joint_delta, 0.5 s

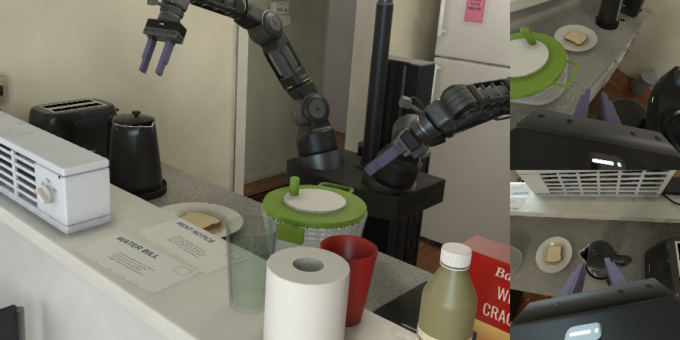R joints 20 14 23 60 -15 76 156, 611 -322 1259, 52 16 -84, 33 -95 2, 44. L joints -56 -43 -61 114 -17 71 110, 394 304 1086, 32 -62 -72, -90 -42 -3, 22. Torso joints 539. Camera 1686 1193 1591, -67 -67 -32, -72 69 4

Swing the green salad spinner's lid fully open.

R500500500501500499500500 L574675750551265467697500
